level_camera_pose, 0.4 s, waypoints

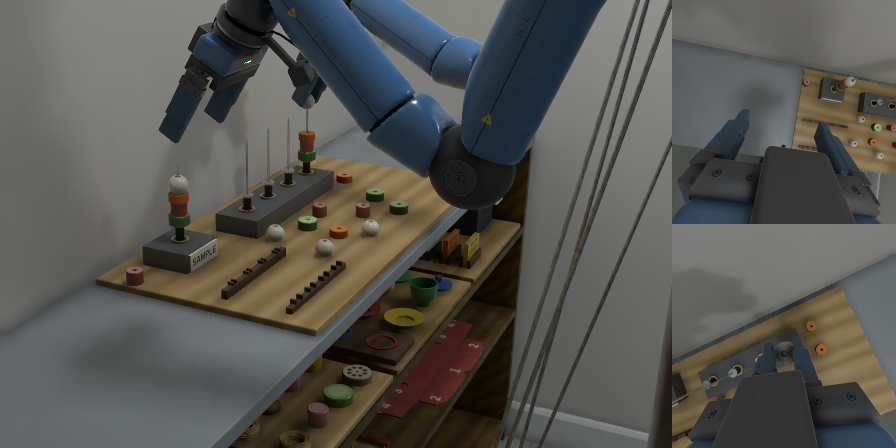R -44 458 1828, -37 87 31, 64 0 77, 27. L -169 343 1241, -46 87 21, 42 0 91, 94. Base. Camera 651, 1 36 93, 100 -2 0
R489615707463587531564500577027 L458586560454587521542500591094 B500500500

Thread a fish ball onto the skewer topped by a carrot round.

R489622707462587531564500577024
